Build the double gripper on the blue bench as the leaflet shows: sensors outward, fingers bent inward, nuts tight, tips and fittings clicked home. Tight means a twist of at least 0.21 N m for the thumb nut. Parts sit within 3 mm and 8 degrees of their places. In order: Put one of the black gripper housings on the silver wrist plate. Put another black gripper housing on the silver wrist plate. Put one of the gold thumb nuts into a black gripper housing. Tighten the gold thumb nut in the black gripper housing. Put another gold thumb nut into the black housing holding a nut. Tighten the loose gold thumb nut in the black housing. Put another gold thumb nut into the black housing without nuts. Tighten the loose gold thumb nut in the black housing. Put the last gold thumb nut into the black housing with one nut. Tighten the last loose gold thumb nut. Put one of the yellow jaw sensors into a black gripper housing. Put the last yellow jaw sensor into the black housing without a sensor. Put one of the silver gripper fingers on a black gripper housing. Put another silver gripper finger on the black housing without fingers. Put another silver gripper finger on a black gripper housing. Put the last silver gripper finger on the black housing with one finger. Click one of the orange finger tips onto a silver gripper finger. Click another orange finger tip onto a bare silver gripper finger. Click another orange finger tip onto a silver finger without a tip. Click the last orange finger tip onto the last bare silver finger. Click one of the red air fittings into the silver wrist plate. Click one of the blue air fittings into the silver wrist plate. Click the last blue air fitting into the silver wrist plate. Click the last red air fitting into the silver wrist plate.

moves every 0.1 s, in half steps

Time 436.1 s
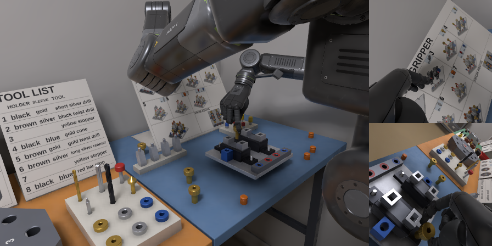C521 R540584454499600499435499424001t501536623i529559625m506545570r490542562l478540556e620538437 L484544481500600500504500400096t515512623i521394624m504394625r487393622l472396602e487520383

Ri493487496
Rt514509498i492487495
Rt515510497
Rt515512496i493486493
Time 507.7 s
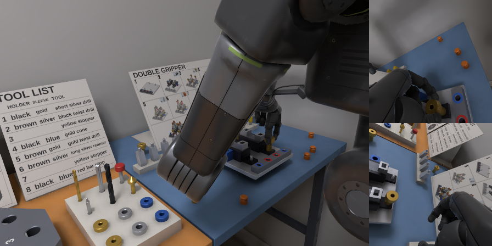C521 R548569479500600500403500477021t515522624i515573625m506544574r490540566l478539560e630533441 L560583430499600501450501414007t514469626i527439625m507456570r490458562l478459556e501559351

L497500500t500481496i498517495
Lt496487497i498509497
Lt490496498i503499500
Lt486500499i505495501
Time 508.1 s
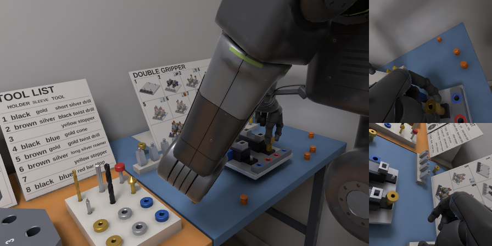C521 R548569479500600500403500477021t515522624i515573625m506544574r490540566l478539560e630533441 L560583430499600501450500414006t509469626i530441625m507456570r490458562l478459556e501559351

Lt489501499i502493501
Lt501505499i495491500
Lt512507499i488492500
Lt515506499i486494500
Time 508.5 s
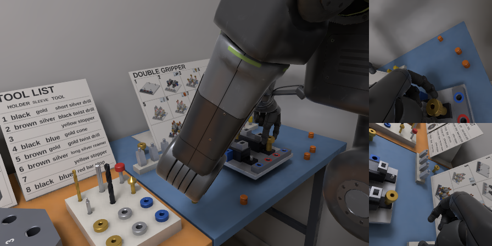C521 R548569479500600500403500477021t515522624i515573625m506544574r490540566l478539560e630533441 L559584431499600501450501414015t509474625i523431626m507456570r490458562l478459556e501559351

Lt498499500i501501500
L500500497t500501500i498500500m500501503r500501501l500501501
Lt503502500i495500500m500501505r500500502l500502503
Lt506501500i492500500
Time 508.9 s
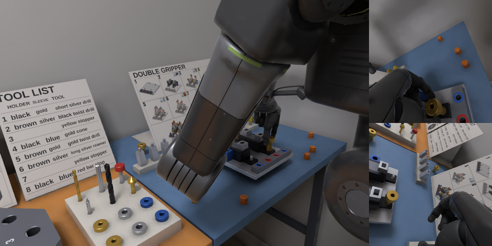C521 R548569479500600500403500477021t515522624i515573625m506544574r490540566l478539560e630533441 L559584431499600501449501414017t513475625i517430626m507457573r490459564l478461558e501559351

Lt503503500i496499500r500500502l500500502
L501498502499500498500
L501500502r500501501l501500501
L501500502499500498500
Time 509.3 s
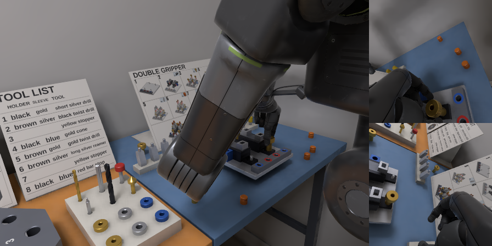C521 R548569479500600500403500477021t515522624i515573625m506544574r490540566l478539560e630533441 L560584431500600500449500414020t514478625i515429626m507457574r490459566l479461559e501559351

Lr500501501
L499498498
Lt501497500i500503500
Lt501493500i500507500
hold
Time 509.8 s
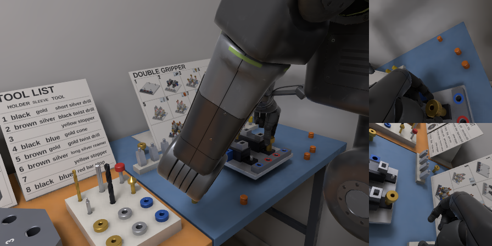C521 R548569479500600500403500477021t515522624i515573625m506544574r490540566l478539560e630533441 L560584431500600500449500414016t515475625i515432626m507457574r490460566l479461560e501559351

Lt500499499i500507499
Lt500496499i500504499
Lt501479494i503520493m500500498r500500498l500499498
Lt504463485i507534484m500500497r500500497l500500497
Lt506455478i509541477m500500497
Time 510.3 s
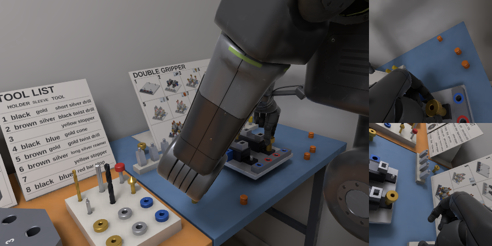C521 R548569479500600500403500477021t515522624i515573625m506544574r490540566l478539560e630533441 L559584431500600500449500414011t515472624i515436625m507456572r490460564l479461558e501559351

Lt505456478m500500497r500500497l501500497
L500496497500508500500i509541477m500500497r500500497
L499496498500522500500m500500497l501499498
L500496500500532500500t505458479m500500497r500500497l500500498
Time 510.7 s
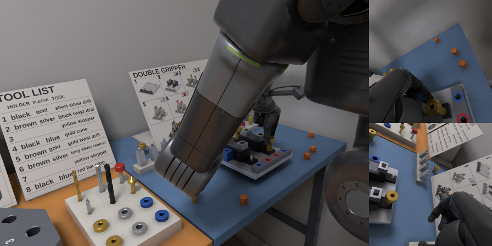C521 R548569479500600500403500477021t515522624i515573625m506544574r490540566l478539560e630533441 L559584431500600500442500418010t517471624i515436625m507456569r491460561l479460555e500558352

L500496500500536500500
L502496499500532500500t502458479m500500497r499500497l500500498
L502496499500522500500
L503496497500514500500t499458478i509542476m500500497r500499498l500499498
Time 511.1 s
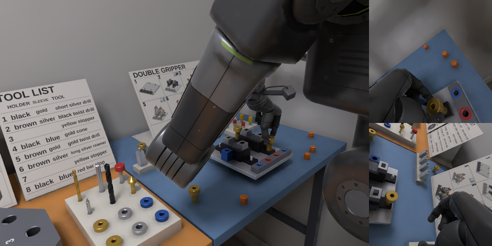C521 R547569479500600500403500477021t515522624i515573625m506544574r490540566l478539560e630533441 L559584432500600500429500430010t520471624i515436625m507456565r490460558l479460552e496555355

L503496495499512498500
L503496495499512498500
L503496497499512498500t498459479m499499499r499499499l500499499
L505496496500510500500
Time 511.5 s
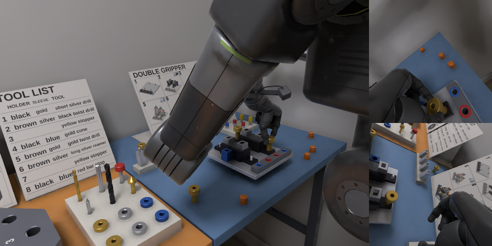C521 R548569479500600500403500477021t515522624i515573625m506544574r490540566l478539560e630533441 L559584432500600500424500435010t520471624i515435625m506456563r490459557l478459551e495554356

L505496496500510500500
L505496496500510500500t497459479r500498499l500499500
L503496497500510500500
L503496497500510500500
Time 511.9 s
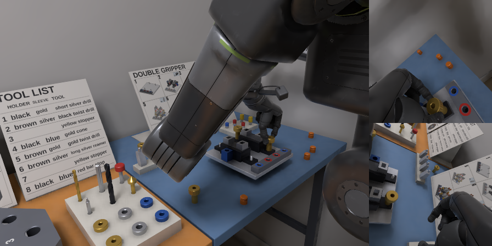C521 R548569479500600500403500477021t515522624i515573625m506544574r490540566l478539560e630533441 L559584432500600500420500440010t520471624i515435625m506455563r490457556l478458551e495553357

L505496496500510500500
L505496496499510498500t496459480i509543475
L505496496499510498500
L505496496500508500500
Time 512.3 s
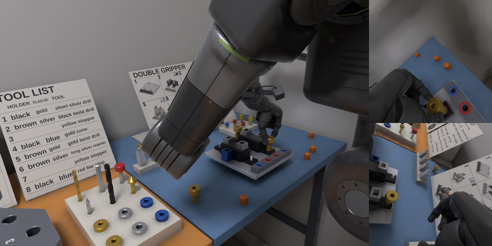C521 R548569479500600500403500477021t515522624i515573625m506544574r490540566l478539560e630533441 L559584432500600500417500444010t520471624i515436625m506455563r490457556l478458551e494552358

L505496496500508500500t495459480
L500498497500500500500
hold
hold
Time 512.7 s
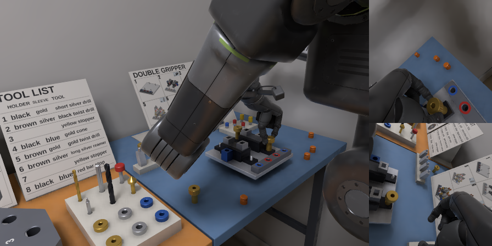C521 R548569479500600500403500477021t515522624i515573625m506544574r490540566l478539560e630533441 L559584432500600500417500444010t519470624i515435625m506455563r490457556l478458551e494552358

Lt495460479i509544474
hold
Lt498467486i507537482
Lt498487496i503515495
Lt501500500i500499500
Lt500501500
Lt500501500i500498500
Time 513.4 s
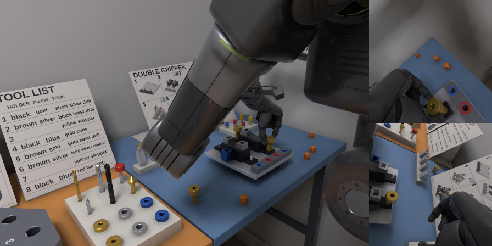C521 R548569479500600500403500477021t515522624i515573625m506544574r490540566l478539560e630533441 L559584432500600500417500444014t520473625i515433626m506455563r490457556l478458551e494552358

Lt499501500i500498500
Lt499505500i500496500m500500501r500501501l500500501
Lt497507500i500494500m500502504r500502504l500502504
Lt497505500i500497500m500502507l501503504
Lt497501500m500501507r500501506l501501503
